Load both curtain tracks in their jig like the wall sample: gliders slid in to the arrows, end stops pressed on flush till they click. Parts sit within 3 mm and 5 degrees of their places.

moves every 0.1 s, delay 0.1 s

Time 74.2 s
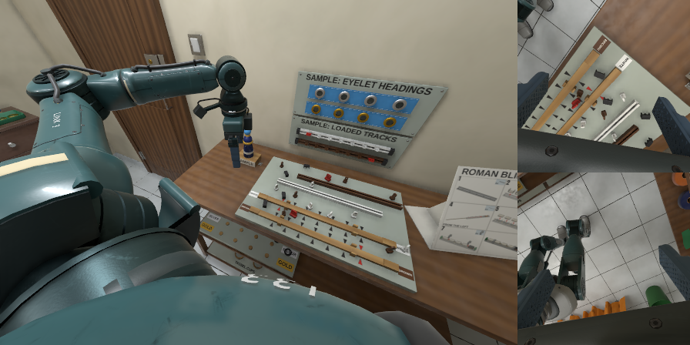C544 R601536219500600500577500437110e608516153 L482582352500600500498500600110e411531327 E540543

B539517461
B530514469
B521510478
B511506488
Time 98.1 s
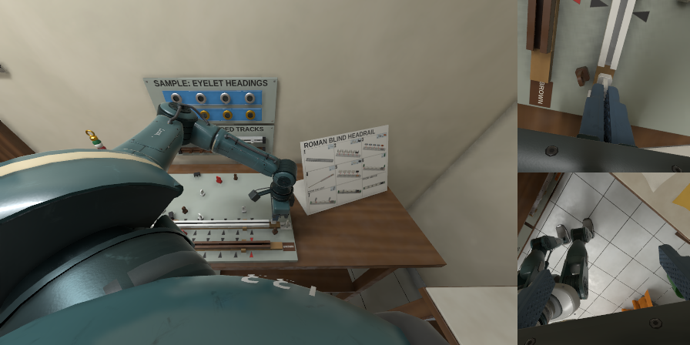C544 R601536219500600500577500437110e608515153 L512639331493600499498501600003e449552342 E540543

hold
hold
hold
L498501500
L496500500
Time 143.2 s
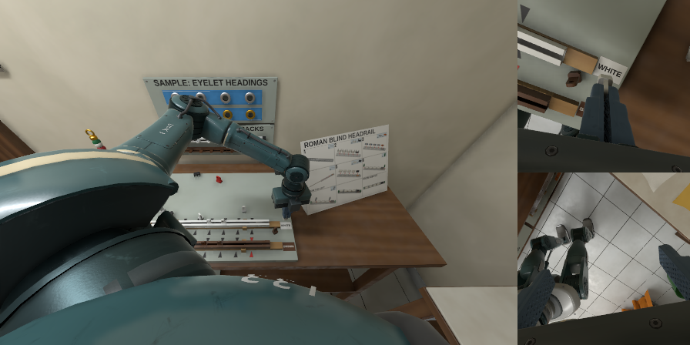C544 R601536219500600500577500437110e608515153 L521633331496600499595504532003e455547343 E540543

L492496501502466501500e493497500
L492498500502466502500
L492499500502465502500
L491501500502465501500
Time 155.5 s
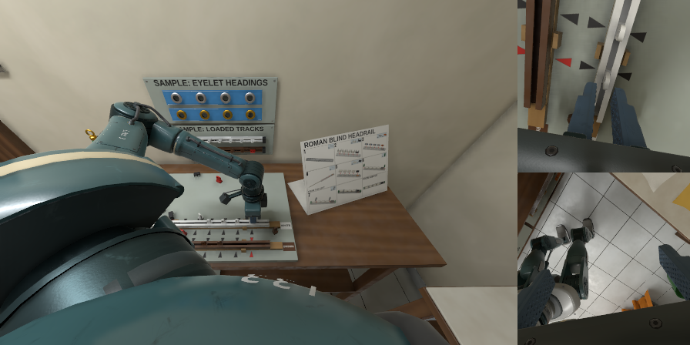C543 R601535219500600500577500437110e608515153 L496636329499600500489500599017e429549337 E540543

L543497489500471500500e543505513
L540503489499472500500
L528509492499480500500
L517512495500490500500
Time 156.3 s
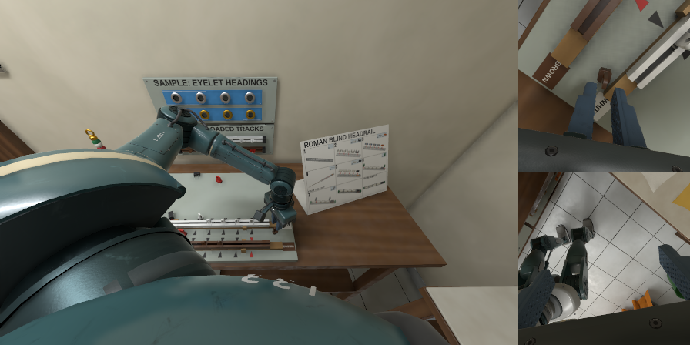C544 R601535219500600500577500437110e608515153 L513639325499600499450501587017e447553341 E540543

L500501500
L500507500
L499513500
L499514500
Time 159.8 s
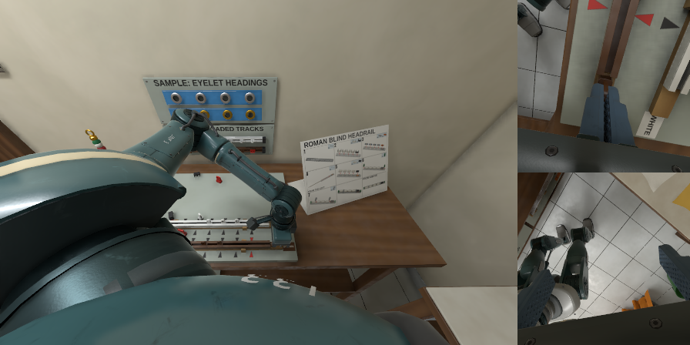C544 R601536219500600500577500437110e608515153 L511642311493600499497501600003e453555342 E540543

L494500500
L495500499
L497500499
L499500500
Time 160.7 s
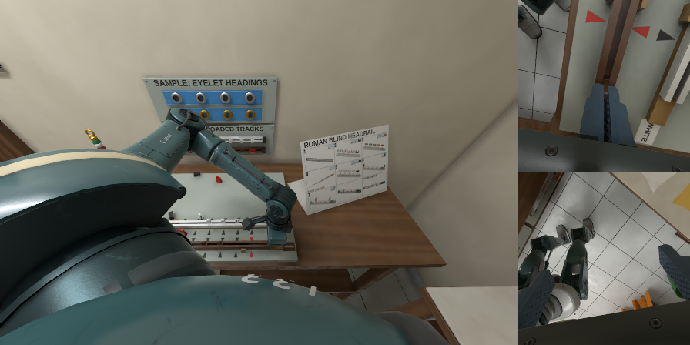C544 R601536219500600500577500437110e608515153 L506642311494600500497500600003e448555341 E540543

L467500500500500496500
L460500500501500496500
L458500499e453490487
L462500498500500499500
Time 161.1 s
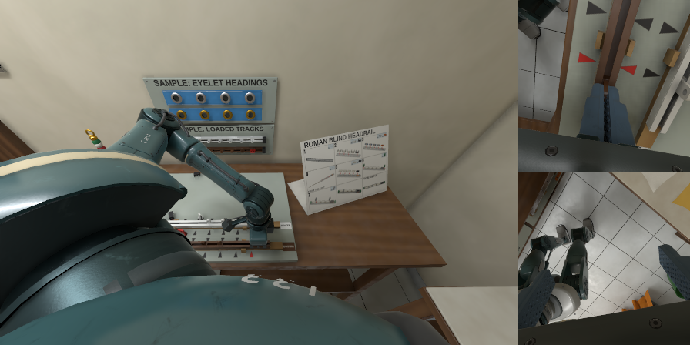C544 R601536219500600500577500437110e608515153 L492642310499600501497499600003e429552337 E540543

L469500500
L477500500
L485500500
L493500500
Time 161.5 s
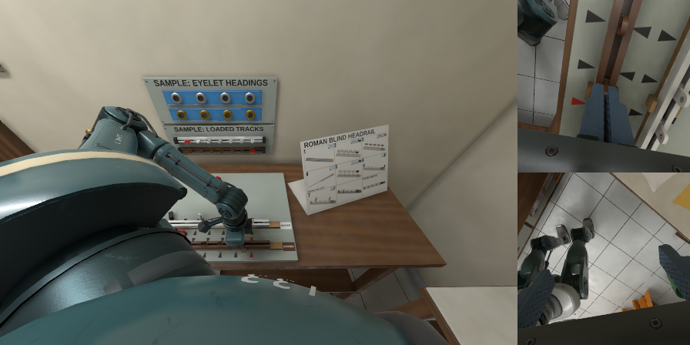C544 R601536219500600500577500437110e608515153 L481642310500600500497500600003e419550332 E540543

hold
hold
L500500500500500500511
hold
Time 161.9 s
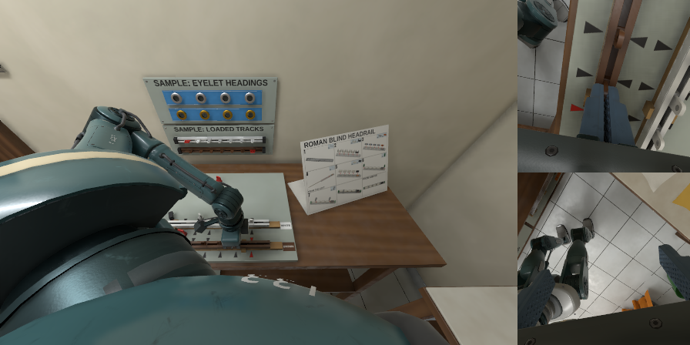C544 R601536219500600500577500437110e608515153 L479642310500600500497500600004e417550331 E540543

hold
hold
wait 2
L499491501
L495482504500502500503
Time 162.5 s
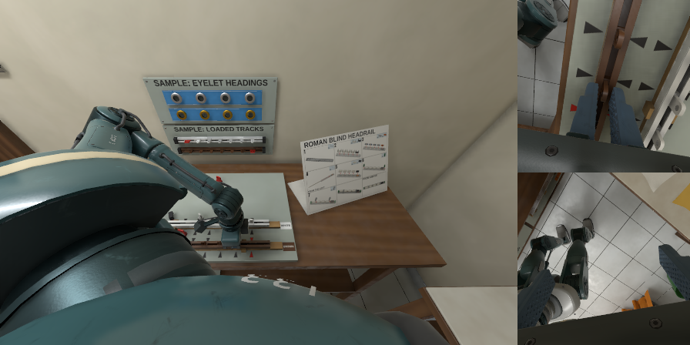C544 R601536219500600500577500437110e608515153 L479641310500600500497500600014e416549330 E540543

L481482514500509500500
L467489524500516500500
L460495530500524500500
L459498531500530500500
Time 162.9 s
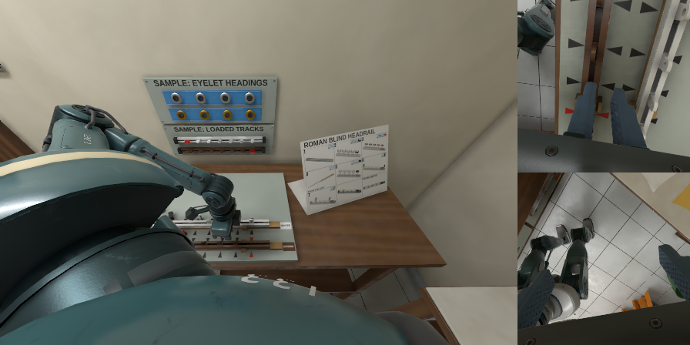C544 R601536219500600500577500437110e608515153 L469635317500600500513500599017e401544318 E540543

L458500532500533501500
L458500531500532501500e478495468
L460501529500528500500e482497472
L464501527500522500500e488499480
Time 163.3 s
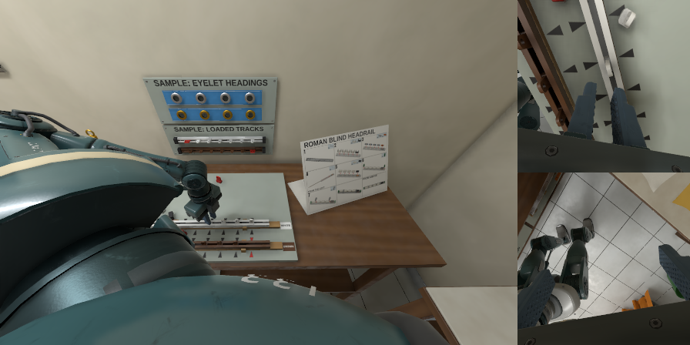C544 R601536219500600500577500437110e608515153 L452635330500600500555500583017e391542304 E540543

L473502521500514501500
L483502513500507501500
L492502506
L497501502
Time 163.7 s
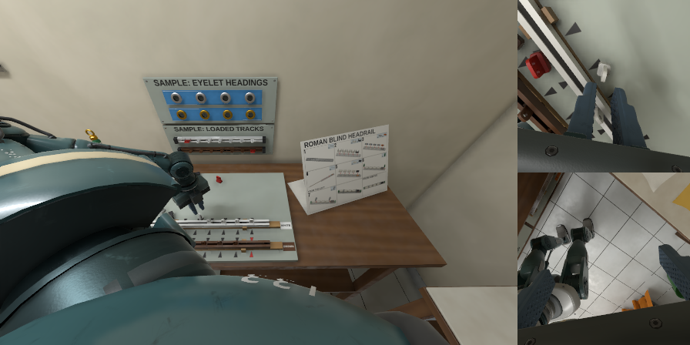C544 R601535219500600500577500437110e608515153 L441636338500600499569500572017e389541301 E540543

hold
hold
L500506500
L500513499
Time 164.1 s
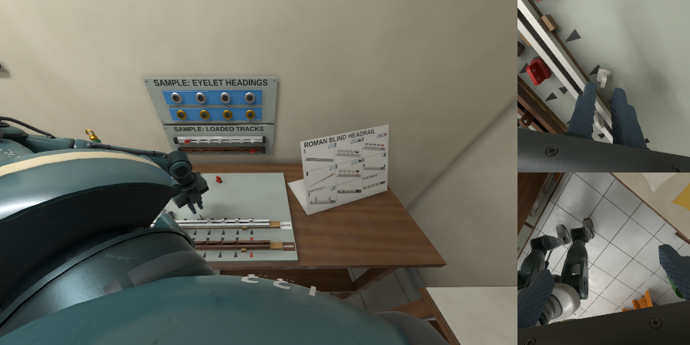C544 R601535219500600500577500437110e608515153 L441637338500600499569500572017e389541302 E540543

L500517499
L501517500
L500514500
L500509500
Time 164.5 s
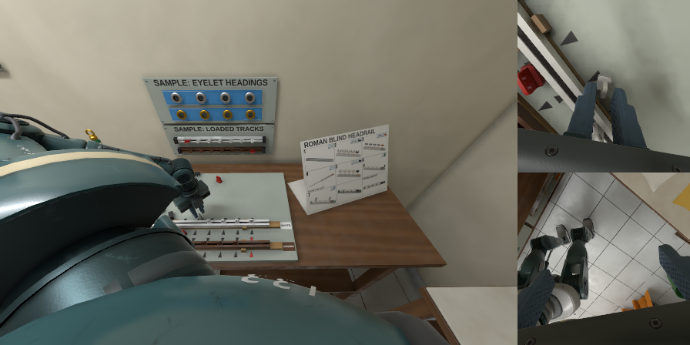C544 R601535219500600500577500437110e608515153 L441643338500600499569501572017e392542306 E540543

L500504500
hold
L500500500
L500500500500500499483
hold
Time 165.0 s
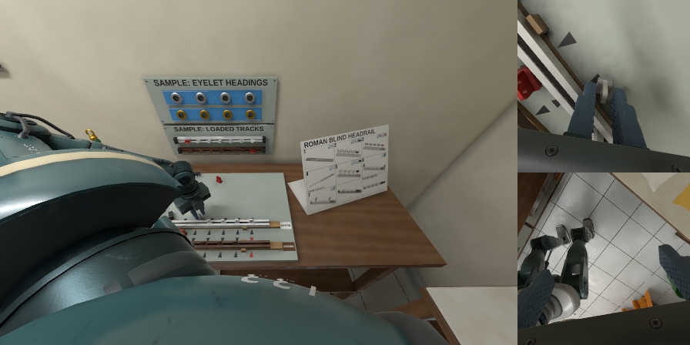C544 R601535219500600500577500437110e608515153 L441644338500600499569500572016e392542306 E540543

hold
hold
hold
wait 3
L500489500
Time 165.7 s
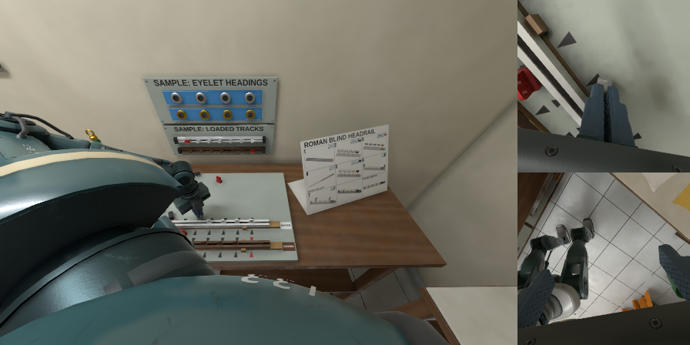C544 R601535219500600500577500437110e608515153 L441644338501600499569500572003e392542306 E540543

L498477499500499500500
L486469497500495500500e483497469
L472469495500490500500e479497456
L458479492500482498500
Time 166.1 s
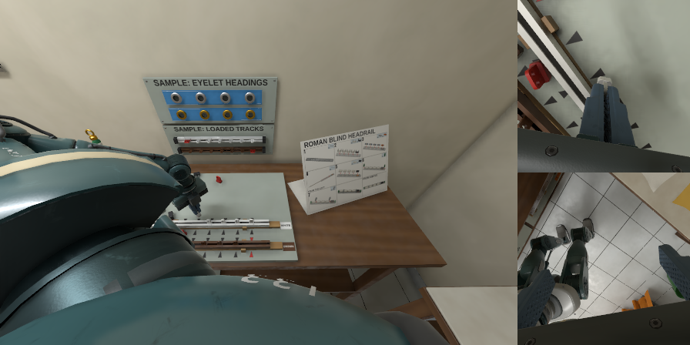C544 R601535219500600500577500437110e608515153 L437634337501600500565500576003e386540294 E540543

L448491490499474498500
L444499490499470498500
L444501490499470498500e493499459
L444502490499471497500
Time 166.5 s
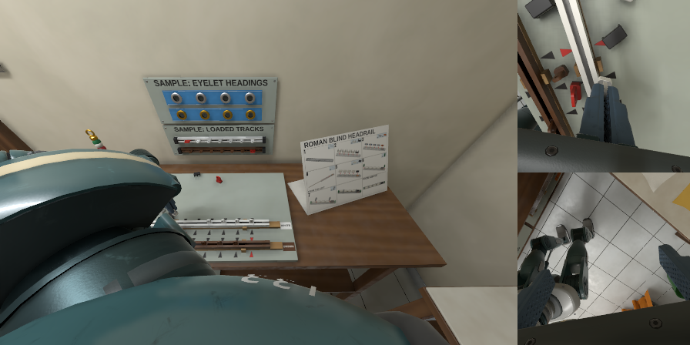C544 R601536219500600500577500437110e608515153 L416631333504600500533499594003e381538274 E540543

L446504490498473498500
L456514492499481499500
L469524494499489500500e499511496
L485525497500495500500e499511503
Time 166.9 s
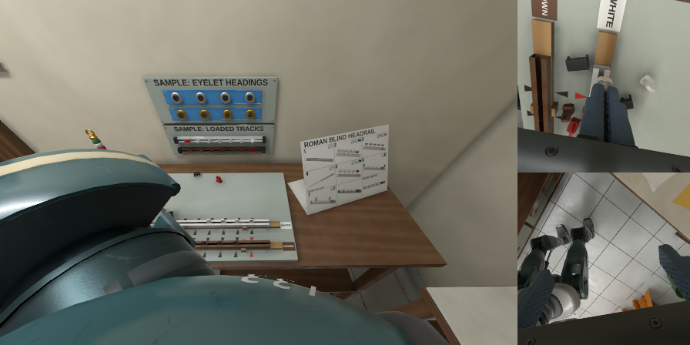C544 R601535219500600500577500437110e608515153 L395635329507600500500500600003e380540267 E540543

L495520500e501509506
L500511500e500503504
Le500500501
hold
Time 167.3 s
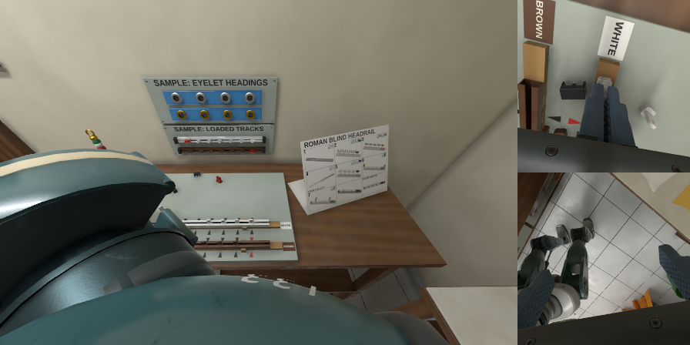C543 R601535219500600500577500437110e608515153 L393641328507600500497500600003e380542268 E540543

hold
L501501500
L503501500
L506500500
L508500500
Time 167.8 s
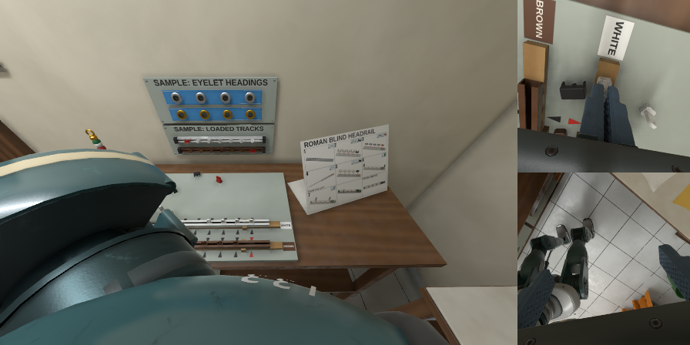C544 R601535219500600500577500437110e608515153 L394641328506600500497500600003e380542269 E540543

L507500500
L507500500
L505500500
hold
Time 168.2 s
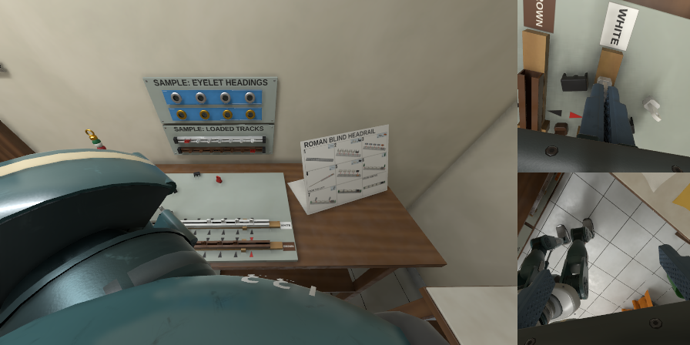C544 R601535219500600500577500437110e608515153 L396641328507600500497500600003e380541269 E540543

hold
hold
L507500500500500501500
L515500501
L527500501500500503500
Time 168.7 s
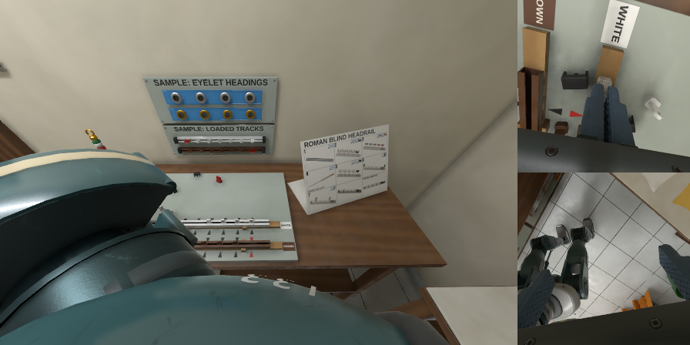C544 R601535219500600500577500437110e608515153 L399641328506600500497500600003e381541271 E540543

L536500500500500504500e501500517
L544500501500500503500e504503521
L547500501500500502500e504505524
L548500501e506507528
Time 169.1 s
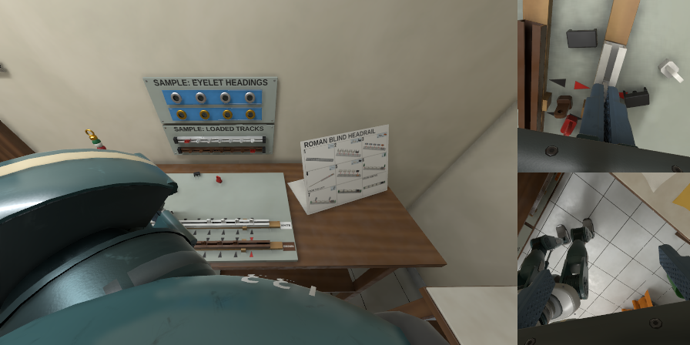C544 R601536219500600500577500437110e608515153 L414641329502600500497500600003e382542279 E540543

L547500500
L542499501e510501533
L535500501e512494536
L525500500e511494528
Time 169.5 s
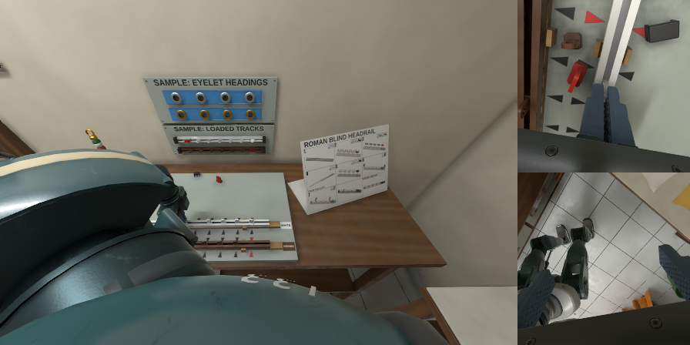C544 R601535219500600500577500437110e608515153 L433641329501600500497500600003e385542293 E540543

L517500499e507497517
L508500500
hold
hold
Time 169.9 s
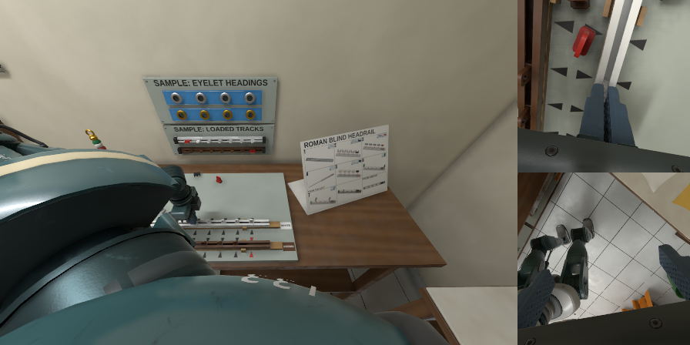C544 R601536219500600500577500437110e608515153 L439641329501600500497500600003e387541298 E540543

hold
L500500500500500500511
hold
hold
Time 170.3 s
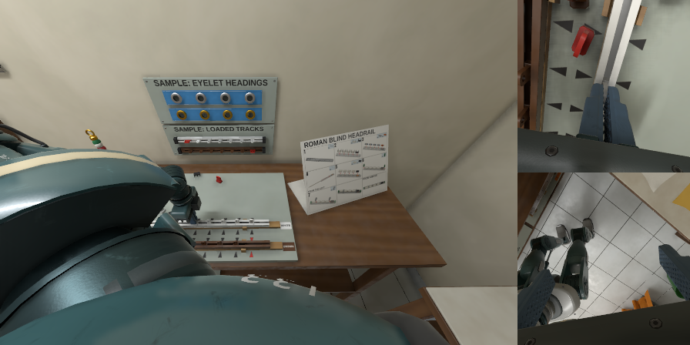C544 R601536219500600500577500437110e608515153 L439641329501600500497500600013e387541298 E540543

hold
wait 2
L500490502
L501481507500501500503
L505483524500504500500
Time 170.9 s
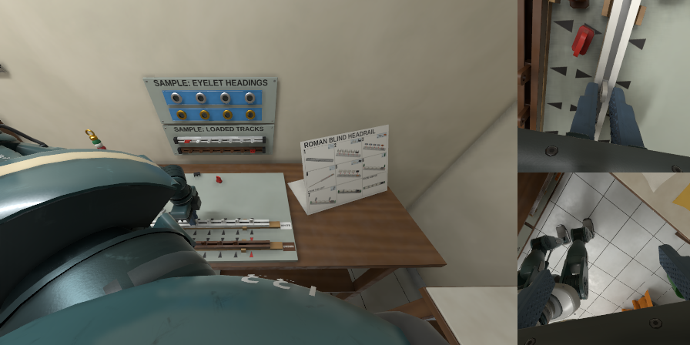C544 R601536219500600500577500437110e608515153 L439639330501600500497500600014e387541296 E540543

L509490542500507500500
L510495553500512500500
L511498555500515500500
L511499554500516501500
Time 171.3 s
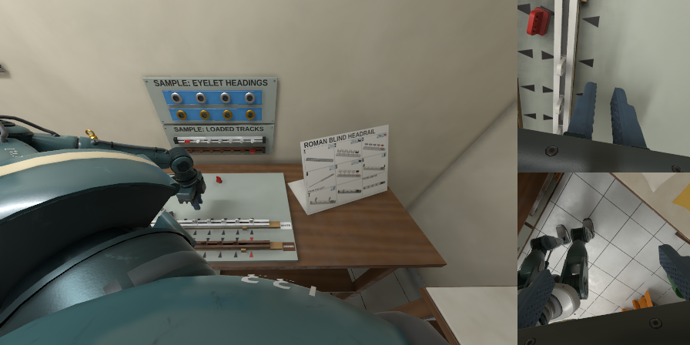C544 R601536219500600500577500437110e608515153 L442635348501600499511500599017e393542308 E540543

L511500553500517501500
L511500554501517500500
L510500553501516500500
L509502551501513500500
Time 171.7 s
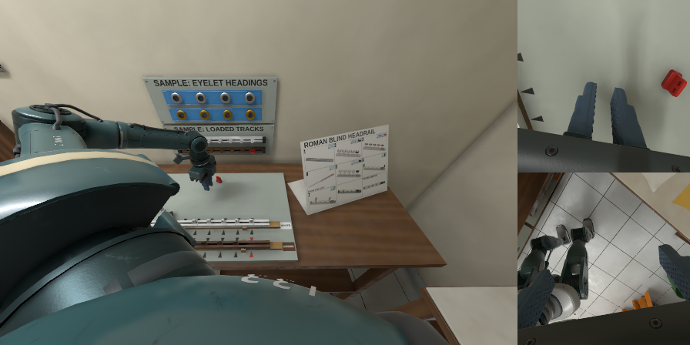C544 R601536219500600500577500437110e608515153 L446635368500600499531501595017e402543319 E540543

L508505546500510500500e535503527
L506509532500506500500e529502520
L503511519
L500508507
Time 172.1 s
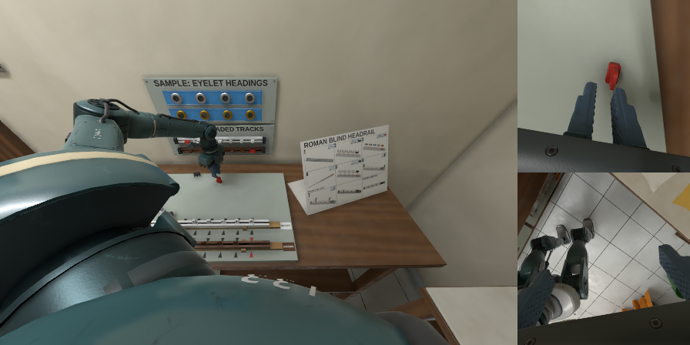C544 R601536219500600500577500437110e608515153 L450637387501600499546501589017e416545331 E540543

L499503502
hold
hold
L500507500
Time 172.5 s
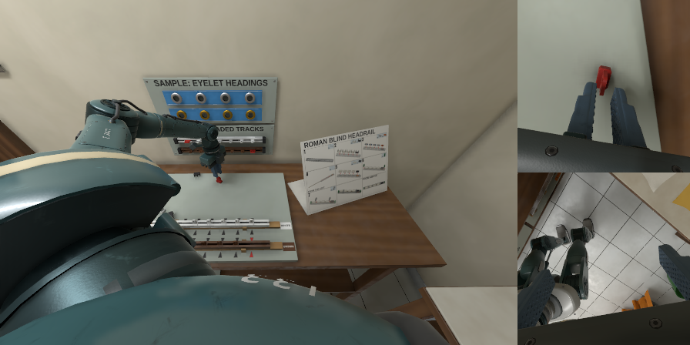C544 R601536219500600500577500437110e608515153 L450639389501600499546500589017e418546332 E540543

L500514500500499500500
L500516499
L500512500
L500506500
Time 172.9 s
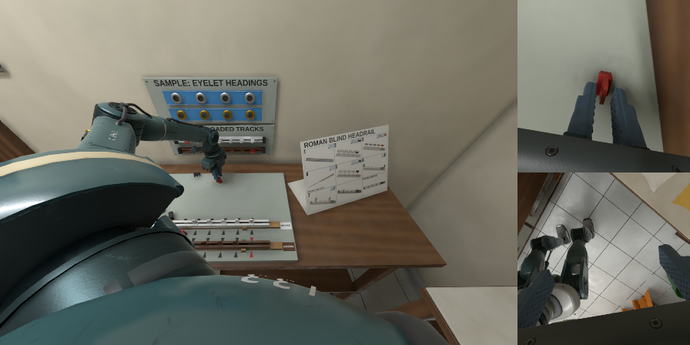C544 R601536219500600500577500437110e608515153 L450645389501600499545500589017e421548333 E540543

hold
L500500500
L500500500500499500483
hold
hold
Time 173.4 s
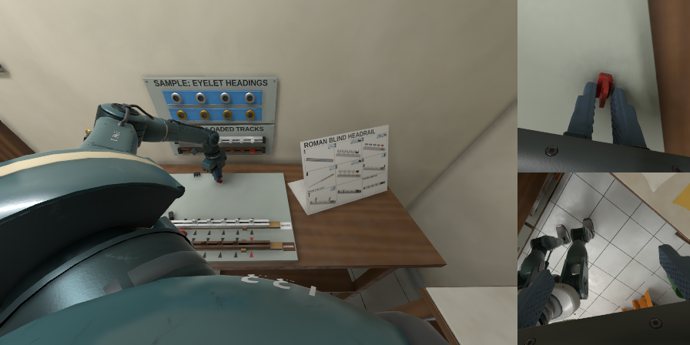C544 R601536219500600500577500437110e608515153 L450645389501600499544500590010e421549333 E540543

hold
hold
hold
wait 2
L500489499
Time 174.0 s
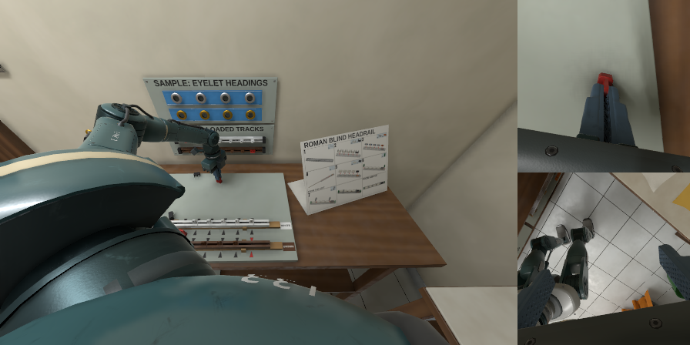C544 R601536219500600500577500437110e608515153 L450645389501600499544500590003e421549333 E540543

L502476497
L510468487500499501500
L520468475500497501500
L528478465500495501500
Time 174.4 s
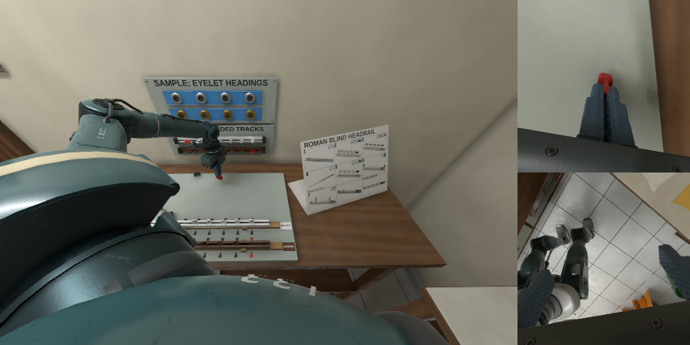C544 R601536219500600500577500437110e608515153 L453635385500600500543500590003e416545331 E540543

L533491459500494501500
L536499455500492501500
L536500455500491500500e504498504
L536500455499490500500
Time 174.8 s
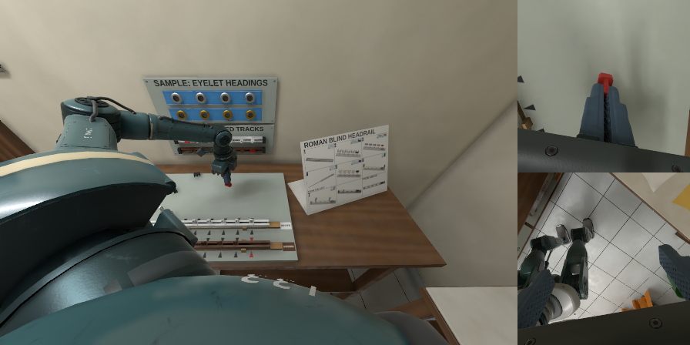C544 R601536219500600500577500437110e608515153 L467631367498600500534500594003e412544328 E540543

L536500455499490501500
L536501455500490502500
L535501455500490501500
L536500455500490501500e528501515
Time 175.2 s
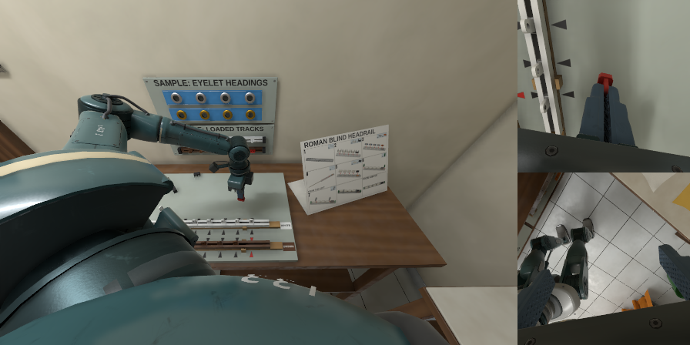C544 R601536219500600500577500437110e608515153 L484631346496600500519500598003e420544333 E540543

L536501455500490501500e532500516
L536500456500490501500
L536500455500490501500
L535501455500492501500
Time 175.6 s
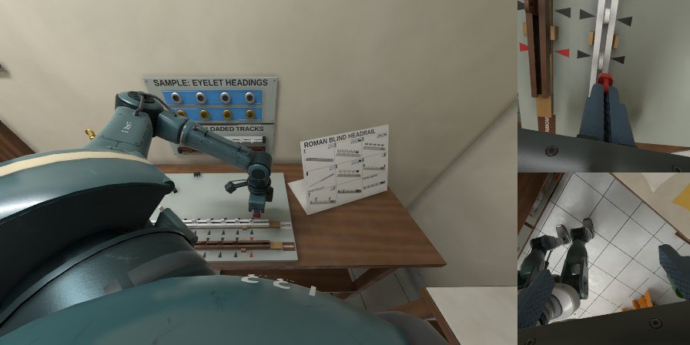C544 R601535219500600500577500437110e608515153 L500631327494600500504500600003e435545340 E540543

L534504457500493500500
L528515465e544513505
L521524474499498499500e536516501
L511525486e521515499
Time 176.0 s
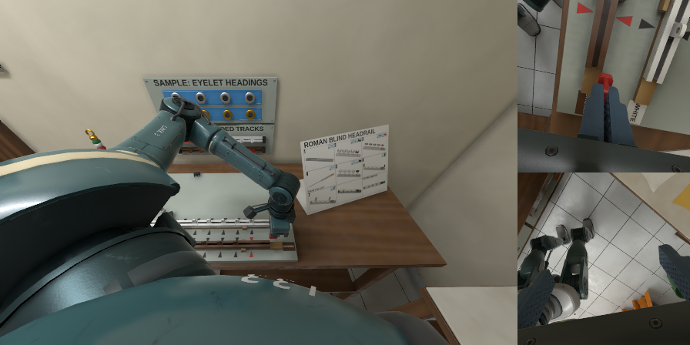C544 R601535219500600500577500437110e608515153 L512637312494600500498500600003e453551342 E540543

L503520496500499500500
L500511501
L500504501
L500502500
